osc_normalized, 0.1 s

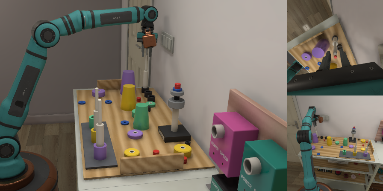R 615 544 1053, 0 0 -100, 95 31 0, 28. Base. Camera 1163 -1150 1436, -29 90 -33, 95 32 4

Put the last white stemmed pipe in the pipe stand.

[0.001, 0.001, -0.053, 0.000, 0.000, 0.000, 0.49, 0.000, 0.000, 0.000]
